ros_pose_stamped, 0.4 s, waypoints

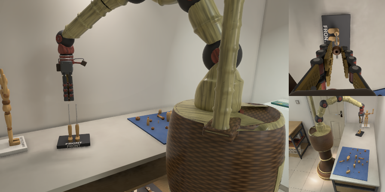R 732 93 1073, 0 -1 -100, 75 -67 0, 17. Base. Camera -144 776 1341, 52 -82 -24, -84 -54 3
pose: {position: {x: 0.7315, y: 0.0934, z: 1.0727}, orientation: {x: 0.913, y: 0.408, z: -0.003, w: 0.003}}
gripper: {position: 0.0175}
base: {forward: 0.0000, left: 0.0000, turn_left: 0.000}

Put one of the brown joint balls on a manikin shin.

pose: {position: {x: 0.7347, y: 0.0963, z: 1.0602}, orientation: {x: 0.913, y: 0.408, z: 0.002, w: 0.000}}
gripper: {position: 0.0000}
base: {forward: -0.0001, left: -0.0002, turn_left: 0.000}
